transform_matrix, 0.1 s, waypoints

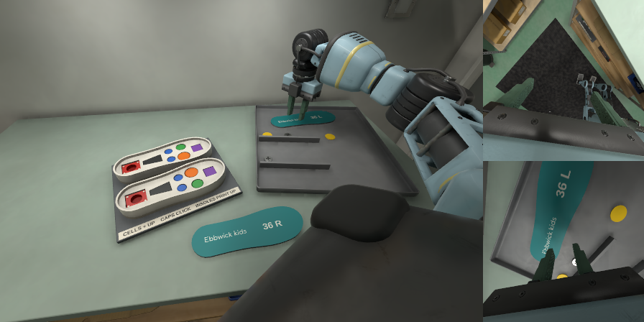R 525 -598 58, 0 0 -100, -100 -4 0, 36. L 359 480 320, 0 0 -100, 0 -100 0, 110. Base. Head -41 44. Camera 187 -55 422, 54 -48 -69, -66 -75 0
right matrix: 0.044 -0.999 0.000 0.525 -0.999 -0.044 -0.002 -0.598 0.002 0.000 -1.000 0.058; gripper: 0.036
left matrix: 1.000 0.002 0.001 0.359 0.002 -1.000 0.000 0.480 0.001 0.000 -1.000 0.320; gripper: 0.110
base: 0.000 0.000 0.000
head: -0.724 0.762

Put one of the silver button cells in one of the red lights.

right matrix: 0.510 -0.860 -0.002 0.510 -0.860 -0.510 0.007 -0.556 -0.007 -0.002 -1.000 0.058
base: 0.000 0.000 0.001
head: -0.712 0.761
